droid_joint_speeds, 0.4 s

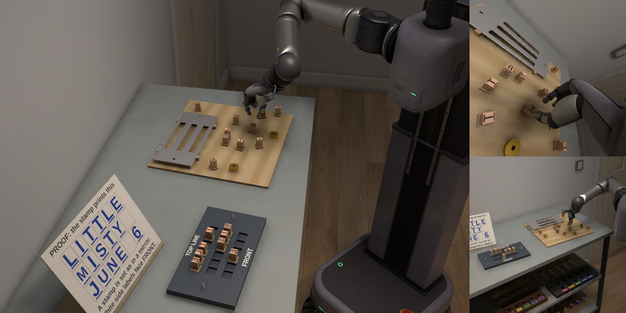R joints 95 90 71 137 -130 -102 124, 349 -336 74, 0 0 -100, 23 -97 0, 10, tips 13 23 104, 13 56 105, 6 36 62, -8 34 56. Torso joints 796. Base. Camera 1253 651 935, -51 -61 -61, -77 64 0

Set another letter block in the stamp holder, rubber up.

[-0.01, -0.03, -0.02, -0.03, -0.01, 0.02, 0.02, 0.86, 0.000, 0.000, 0.000, 0.000, 0.000, 0.000, 0.000, 0.000, 0.000, 0.000, 0.000, 0.000, 0.000, 0.000, 0.000, 0.000]
